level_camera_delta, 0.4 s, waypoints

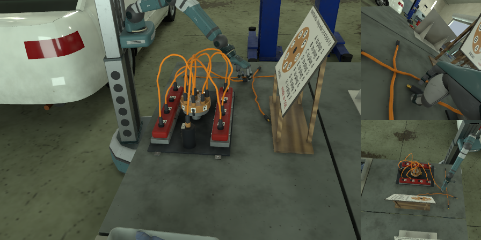R 287 787 1567, 13 99 -4, 74 -13 -66, 17, tips 15 24 124, 15 70 126, 6 44 74. Base. Camera 1660, -4 55 84, 100 7 0

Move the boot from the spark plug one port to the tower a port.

R409413554525524504499t500500500i500500500m500500500
